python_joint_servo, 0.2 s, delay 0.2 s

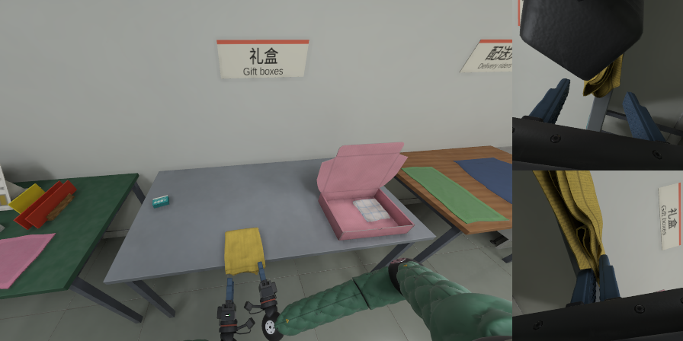R joints 33 35 -110 107 -77 -93 24, 480 -52 1, 97 15 17, -17 -2 99, 7. L joints 16 37 -94 108 -86 -90 20, 423 80 -9, 98 -3 17, 17 1 -99, 70. Torso joints 847. Base. Camera 144 -7 819, 78 -6 -62, -8 -100 0
right.servo_j([0.582, 0.608, -1.913, 1.864, -1.340, -1.620, 0.410])
right.gripper.move(0.007)
left.servo_j([0.282, 0.653, -1.646, 1.879, -1.504, -1.579, 0.341])
left.gripper.move(0.070)
torso.move(0.847)
base.move(0.000, 0.000, 0.000)

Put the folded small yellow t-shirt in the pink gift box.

right.servo_j([0.582, 0.608, -1.913, 1.863, -1.341, -1.620, 0.410])
right.gripper.move(0.005)
left.servo_j([0.320, 0.658, -1.627, 1.882, -1.462, -1.548, 0.341])
left.gripper.move(0.065)
